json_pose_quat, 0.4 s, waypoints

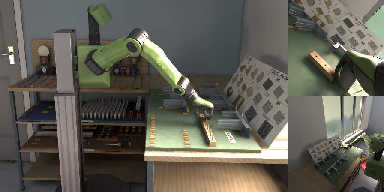R 591 -416 39, 12 -6 -99, 99 5 12, 0, tips 18 38 106, 19 51 108, 6 43 68, -10 40 60. Base. Camera 178 -1811 579, 8 96 -28, 100 -8 0
{"arm": {"position": [0.591, -0.416, 0.039], "rotation": [0.067, 0.688, 0.722, 0.019], "gripper": 0.000, "thumb": [0.018, 0.038, 0.106], "index": [0.019, 0.051, 0.108], "middle": [0.006, 0.043, 0.068], "ring": [-0.010, 0.040, 0.060]}, "base": [0.000, 0.000, 0.000]}

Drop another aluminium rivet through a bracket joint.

{"arm": {"position": [0.592, -0.416, 0.051], "rotation": [0.067, 0.673, 0.737, 0.021], "thumb": [0.018, 0.040, 0.105], "index": [0.019, 0.049, 0.107], "middle": [0.006, 0.044, 0.067], "ring": [-0.010, 0.041, 0.059]}, "base": [0.000, 0.000, -0.001]}
